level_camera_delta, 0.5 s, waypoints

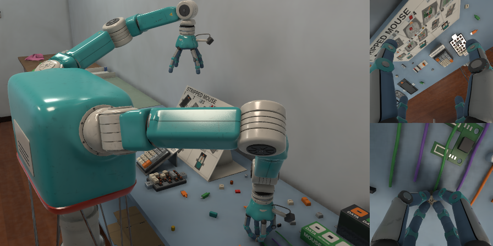R 223 685 836, 1 100 0, -100 1 -4, 11, tips 0 -12 123, 12 0 123, 0 12 123, -12 0 123. L 9 297 1336, 0 100 0, 57 0 -82, 126, tips 0 73 123, 73 0 123, 0 -73 123, -73 0 123. Base. Camera 702, 0 37 93, 100 -1 0

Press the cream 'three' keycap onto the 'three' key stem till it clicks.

R485448533499473500489t500506496i490500495m500491495r510500494 L500500500 B500500500
